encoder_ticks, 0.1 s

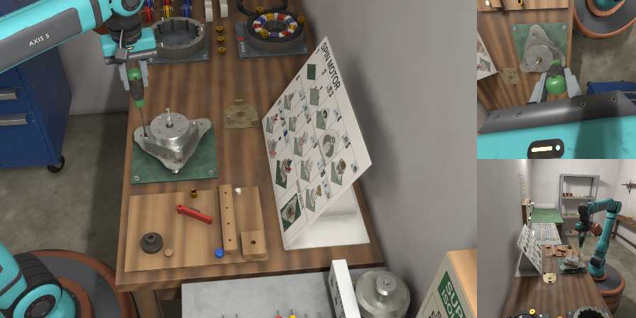R joints -18 -17 107 0 90 -61, 454 127 1043, 0 0 -100, -98 19 0, 31. Camera 233 -841 1801, 30 62 -73, 89 -46 -1
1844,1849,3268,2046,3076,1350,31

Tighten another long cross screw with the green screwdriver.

1848,1848,3271,2048,3071,1733,22
